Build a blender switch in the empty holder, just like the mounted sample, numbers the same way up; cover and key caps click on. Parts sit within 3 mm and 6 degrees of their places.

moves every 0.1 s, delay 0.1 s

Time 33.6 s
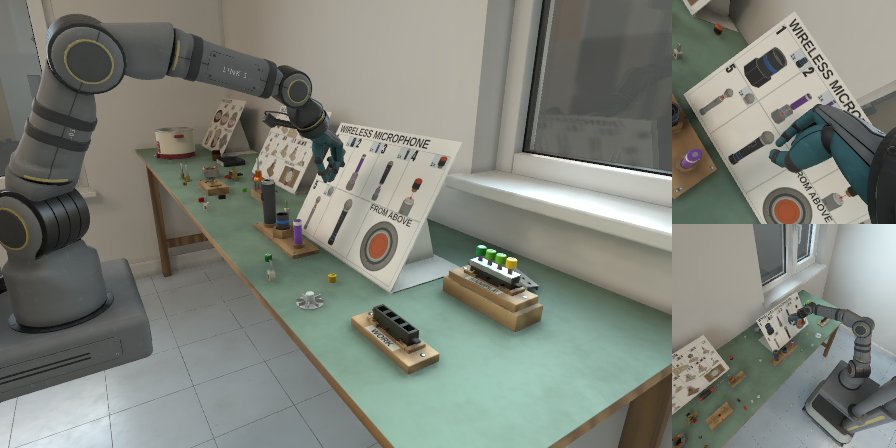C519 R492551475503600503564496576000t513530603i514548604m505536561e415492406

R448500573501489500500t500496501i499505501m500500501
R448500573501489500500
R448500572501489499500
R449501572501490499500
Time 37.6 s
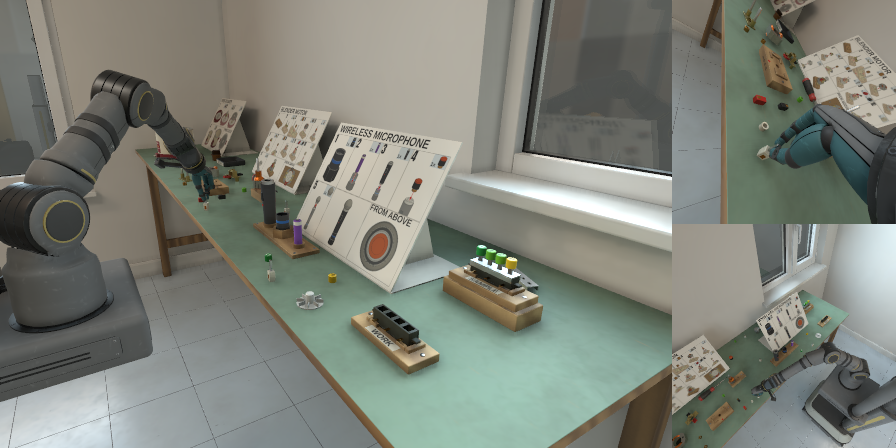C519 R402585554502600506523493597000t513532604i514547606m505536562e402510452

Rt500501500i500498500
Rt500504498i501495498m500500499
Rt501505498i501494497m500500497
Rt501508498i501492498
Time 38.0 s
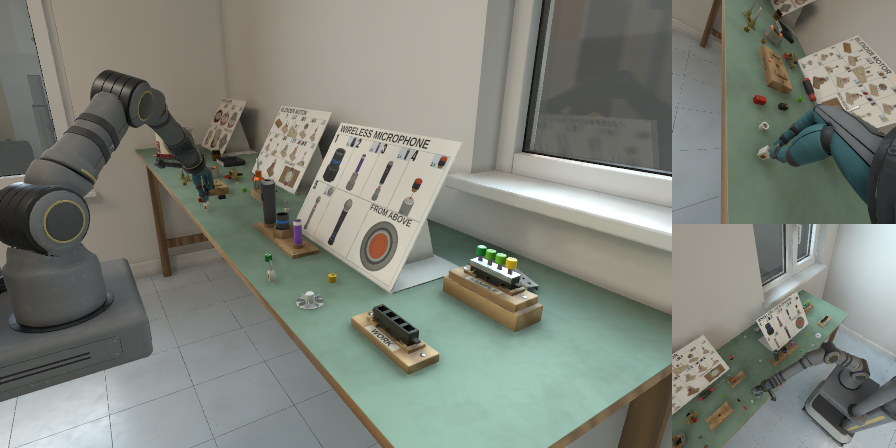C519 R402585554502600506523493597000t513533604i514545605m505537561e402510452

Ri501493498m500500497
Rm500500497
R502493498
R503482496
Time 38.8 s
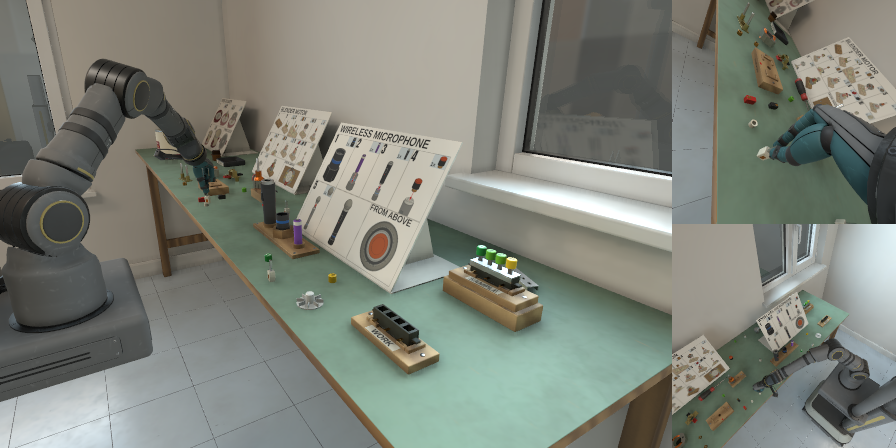C519 R406577549502600507524492597000t513531605i514543605m505537556e403505448

R546472434499508500500
R548474432499509501500
R548474430499510501500
R549474430499510500500
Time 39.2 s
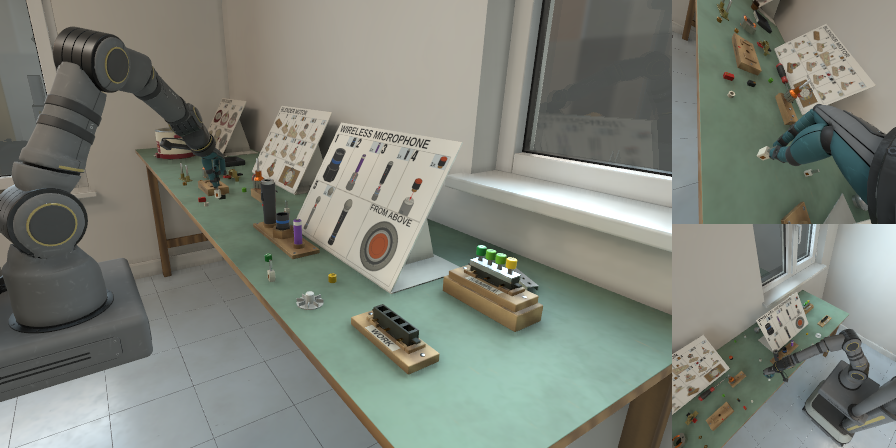C519 R422567526502600507534492594000t513531605i514543605m505537556e403492426

R548475430499511500500
R549475431499511500500
R549476431499512500500
R549475431499512500500
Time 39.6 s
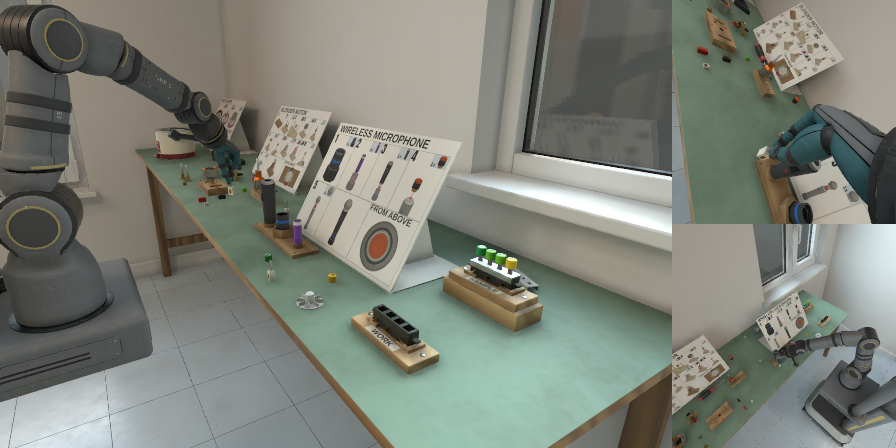C519 R437559505503600507545493589000t513531605i514543605m505537556e392487412

R549477430499512500500
R549479430500513501500
R550483429500513501500
R550488429500513501500t502509497i500497499m500501499
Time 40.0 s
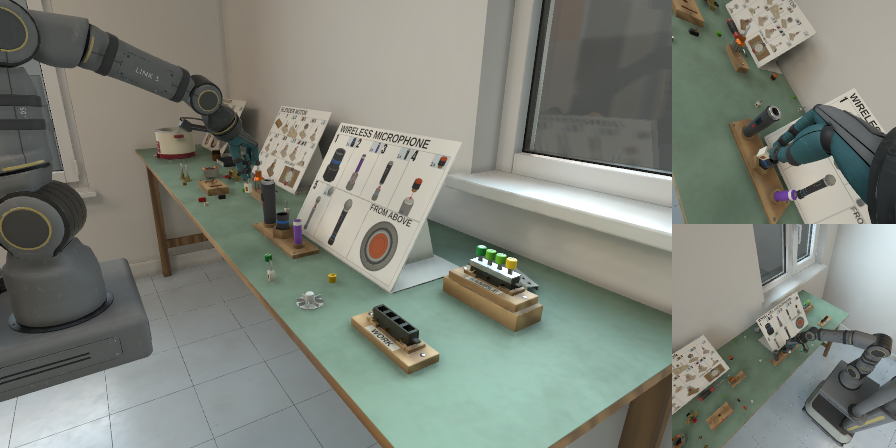C519 R451553486504600506555493583000t513531605i514543605m505537556e384486408

R551494428500513500500
R551500428500513500500
R550506428499513500500
R550512429499513500500
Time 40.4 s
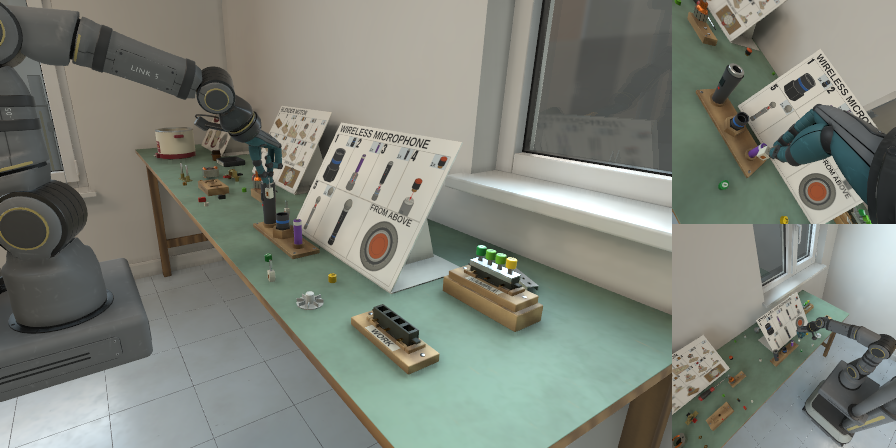C519 R467551464504600506566493574000t513532605i514544606m505538555e382486406

R550516430499513500500
R550519430499513500500
R549519430500512500500
R549520430500512500500
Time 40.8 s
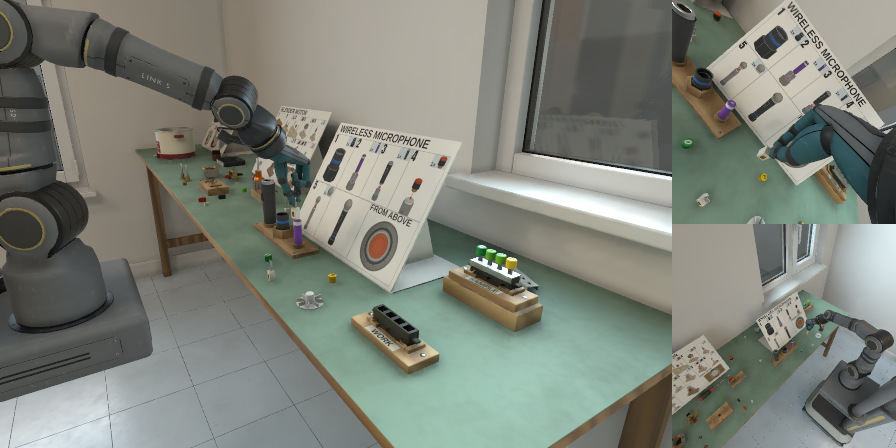C519 R485557439504600505577493563000t513532605i514544606m505538555e392486405

R549520430500511499500
R549520430499511499500
R549520430499510499500e546513484
R549520430499509500500
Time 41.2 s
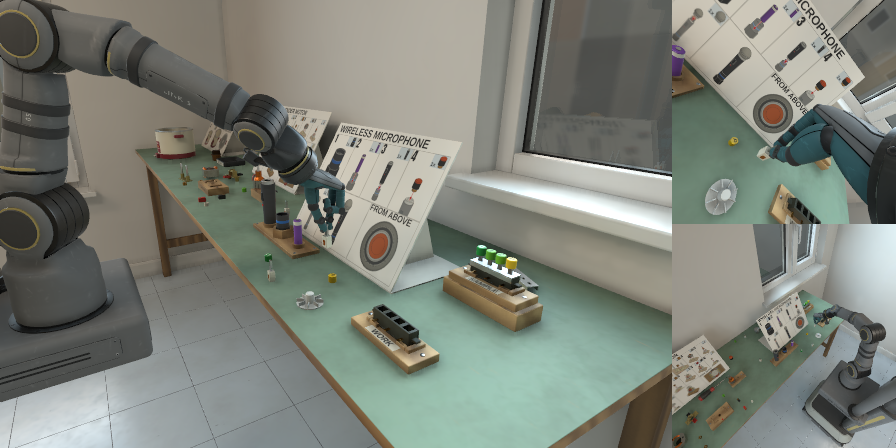C519 R500563417505600504584493554000t513532605i514544606m505538555e405489403

R547520433500508500500
R544521438500507500500
R536522450500506499500
R525523465
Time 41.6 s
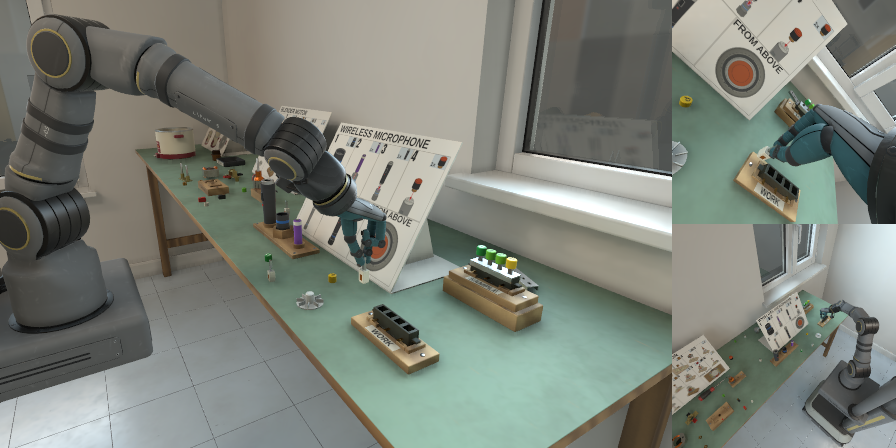C519 R513569399505600504588494548000t513532605i514544606m505538555e417493397

R514519481
R506512492
hold
hold
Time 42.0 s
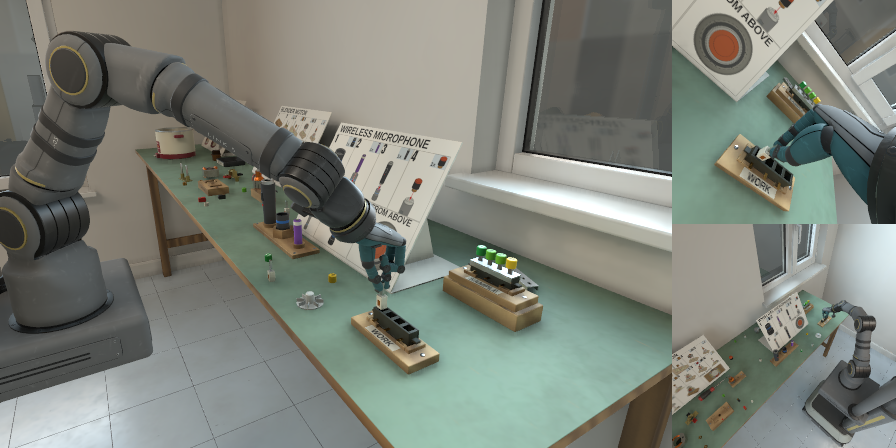C519 R518574392506600504589493545000t513532605i514544606m505538555e424498394

R500501500
R500500500
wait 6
R500500501
hold
hold
hold
hold
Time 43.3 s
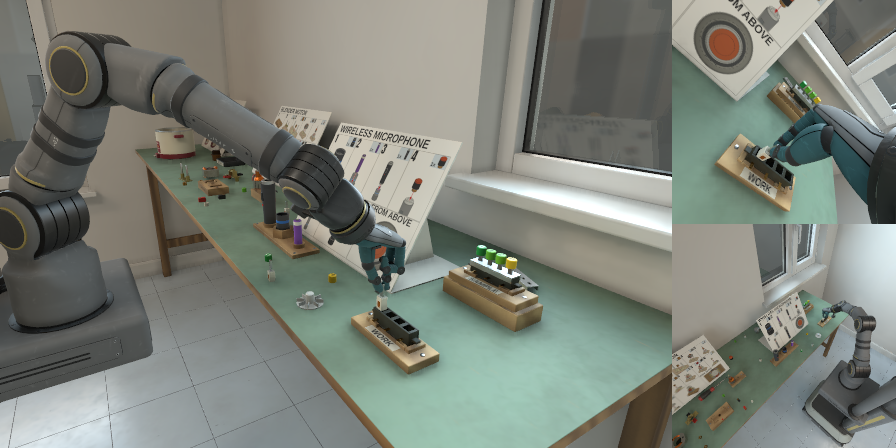C519 R518575392506600504589493545000t513532605i514544606m505538555e424499393

hold
R502499501500500501500
R502499502
R502502502
R501505502
R501507501
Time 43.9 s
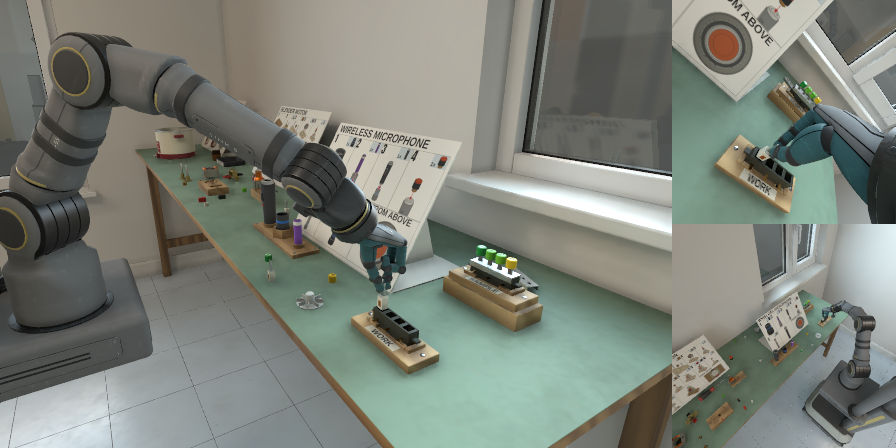C519 R518575392505600504589494545000t513532605i514544606m505538555e425499394

R500508500
R500508500
R500508500
R500507500500499500500
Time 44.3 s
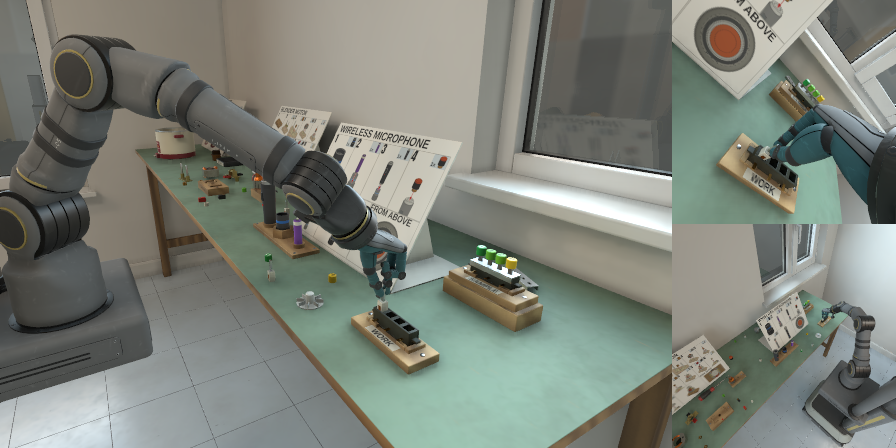C519 R518577392505600504589494545000t513532605i514544606m505538555e425499393

R500507500
R500507500
R501506500
R501505500
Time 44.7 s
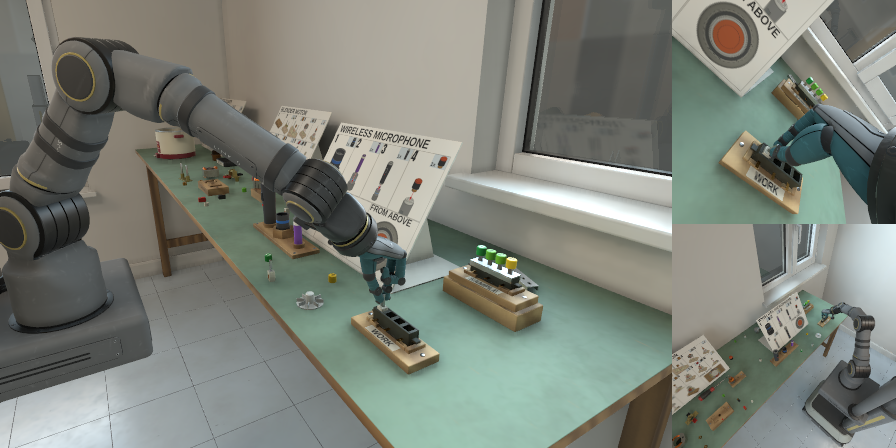C519 R518580392505600504588494546000t513532605i514544606m505538555e426500393

R501504500
hold
hold
hold
Rt501504499i500498499
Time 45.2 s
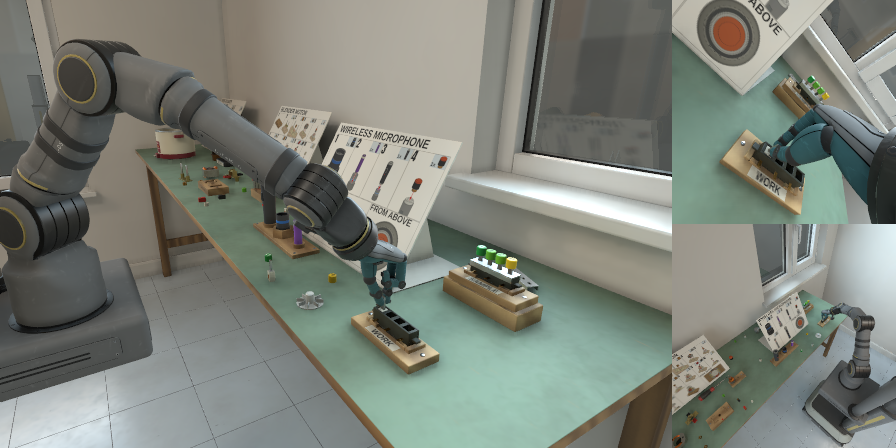C519 R519581392505600504588494546000t513532605i514544606m505538555e427501392

Rt500499500i500501500
hold
Rt500499500i500502501
Rt500499500i499504501
Rt500498500i499505501
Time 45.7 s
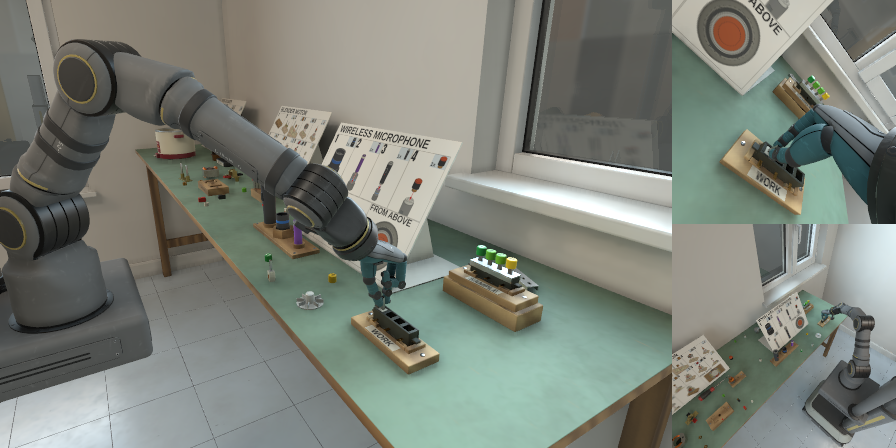C519 R519581392505600504588494546000t513530605i514545606m505538555e427501392

Rt500494499i499508499m500499503
Rt500496499i499506499m500500505
Rt500498500i500504499m500499505
Rm500500504
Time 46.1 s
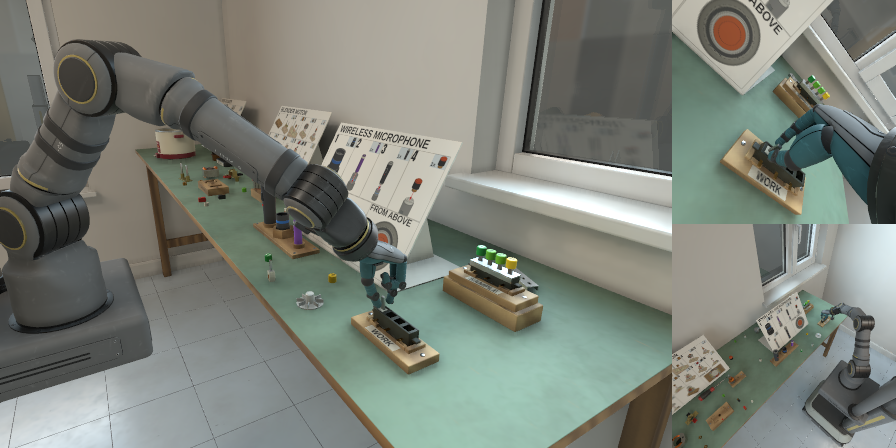C519 R519581392505600504588494546006t513526604i513552606m505537558e427501392

R499493502
R498482504m500500502
R496468513
R491455525
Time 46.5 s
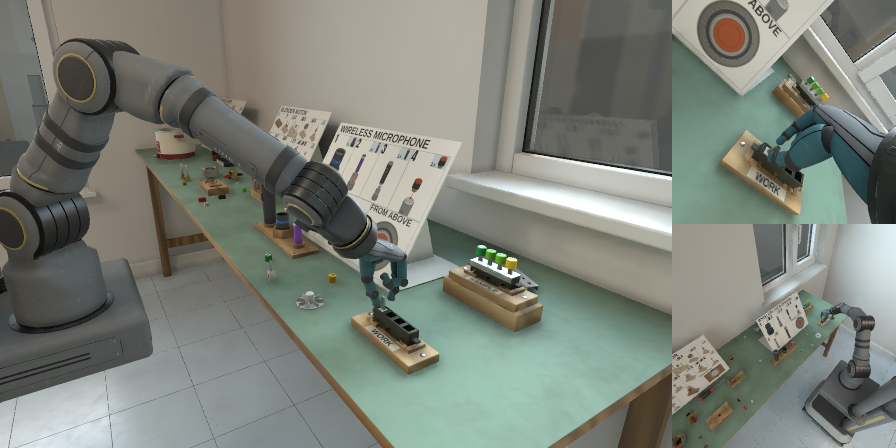C519 R518578393505600504589494546006t513526605i513552606m505537562e425499393

R487447540t500499500i500501500
R482445551
R479449560500499500500
R476458567
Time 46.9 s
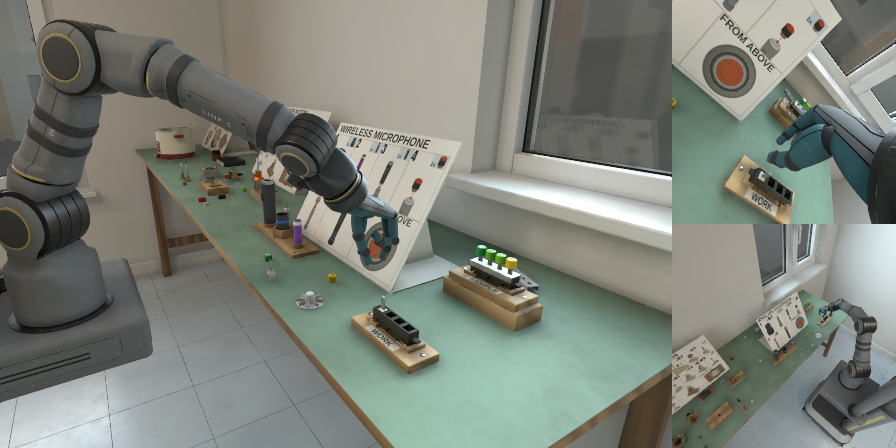C519 R514562405505600504588494546007t513525605i513553606m505537562e415492400

R474468572
R473478576500498500500
R472486579
R472492580
